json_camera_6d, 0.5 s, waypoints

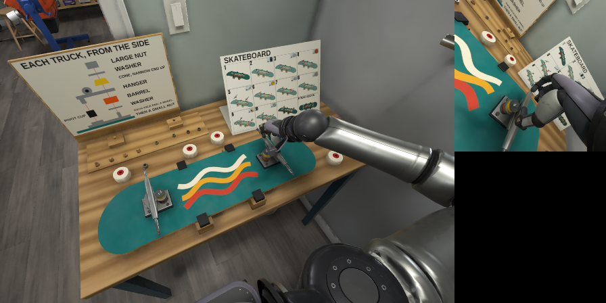R 126 -24 635, -1 57 82, -42 -75 51, 24, tips 13 14 91, 13 65 92, 5 36 62, -8 34 55. Base. Head -25 52. Camera 635, 0 -62 -79
{"arm": {"position": [0.126, -0.024, 0.635], "rotation": [-0.909, 0.338, -0.244, -0.416, -0.751, 0.513], "gripper": 0.024, "thumb": [0.013, 0.014, 0.091], "index": [0.013, 0.065, 0.092], "middle": [0.005, 0.036, 0.062], "ring": [-0.008, 0.034, 0.055]}, "base": [0.000, 0.000, 0.000], "head": [-0.435, 0.906]}

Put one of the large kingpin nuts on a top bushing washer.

{"arm": {"position": [0.126, -0.025, 0.635], "rotation": [-0.909, 0.338, -0.244, -0.416, -0.751, 0.513], "gripper": 0.049, "thumb": [0.016, -0.006, 0.104], "index": [0.013, 0.086, 0.105], "middle": [0.005, 0.037, 0.062], "ring": [-0.008, 0.034, 0.055]}, "base": [0.000, 0.000, 0.000], "head": [-0.435, 0.906]}
